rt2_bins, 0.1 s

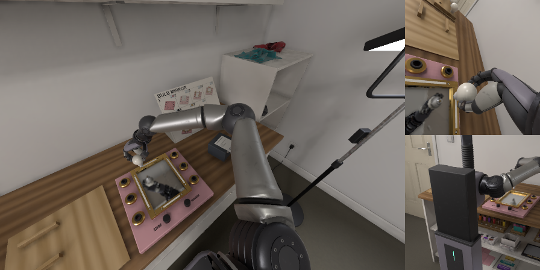R 565 -70 132, 0 0 -100, 68 73 1, 39, tips 13 13 104, 20 64 106, 5 64 105, -9 35 47. Base. Head -40 43. Camera 115 -54 600, 56 -47 -68, -64 -77 0

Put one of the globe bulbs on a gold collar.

0 127 116 127 128 128 142 178 128 128 128 128 128 128 128 128 128 128 128 128 128 128 128 128 128
